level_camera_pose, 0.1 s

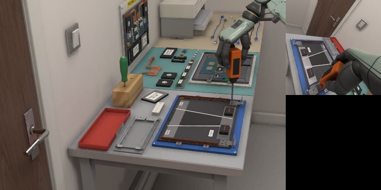R 309 580 1516, -2 100 0, -95 -2 -32, 35, tips 21 29 148, 31 83 149, 9 83 150, -14 52 67. Base. Camera 753, -2 42 91, 100 5 0
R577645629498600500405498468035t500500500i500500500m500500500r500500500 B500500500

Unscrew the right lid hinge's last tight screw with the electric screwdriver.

R577647629499600500405499468021t505546480i497477492m498476490
